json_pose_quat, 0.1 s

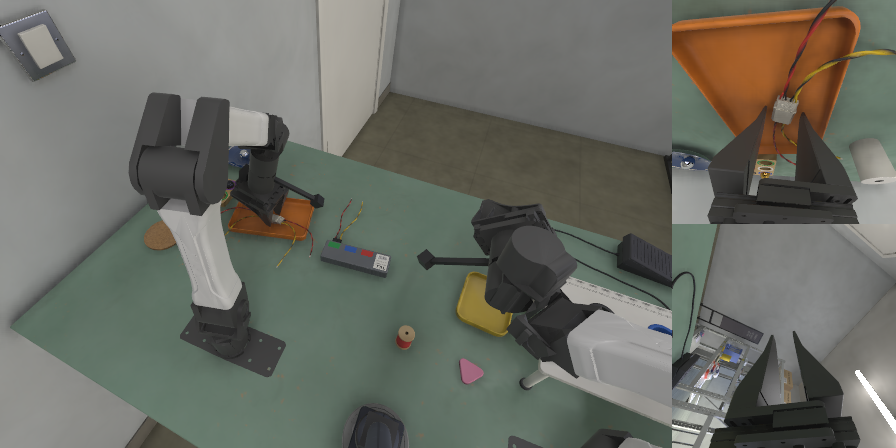R 376 -73 1001, 100 0 -3, 2 66 75, 22. L 351 366 819, -2 27 -96, -100 5 3, 40. Camera -89 28 1440, 59 23 -77, 37 -93 0
{"right": {"position": [0.376, -0.073, 1.001], "rotation": [0.636, 0.298, 0.652, 0.288], "gripper": 0.022}, "left": {"position": [0.351, 0.366, 0.819], "rotation": [0.088, -0.679, 0.721, 0.107], "gripper": 0.040}}

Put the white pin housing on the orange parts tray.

{}
